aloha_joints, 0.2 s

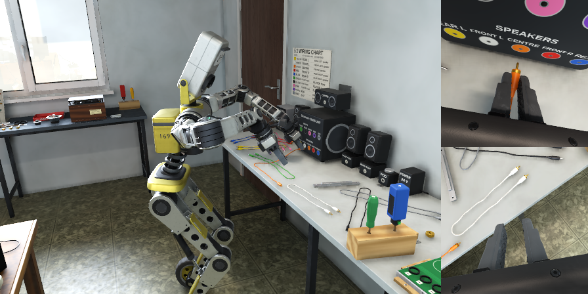R joints 124 64 -113 135 -107 74 73, 423 -225 211, 57 0 -82, 1 -100 0, 23. L joints 101 53 -122 95 -123 55 82, 567 351 61, 52 23 -82, 40 -92 0, 10. Torso joints 328. Base. Camera 306 -1468 698, -9 94 -33, 100 9 -4
[1.762, 0.933, -2.137, 1.653, -2.147, 0.954, 1.423, 0.09, 2.171, 1.124, -1.975, 2.355, -1.869, 1.284, 1.269, 0.21, 0.328, 0.000, 0.000, 0.000]

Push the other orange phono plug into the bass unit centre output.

[1.749, 0.914, -2.129, 1.598, -2.123, 0.933, 1.388, 0.00, 2.171, 1.124, -1.975, 2.355, -1.869, 1.284, 1.269, 0.21, 0.328, 0.000, 0.000, 0.000]
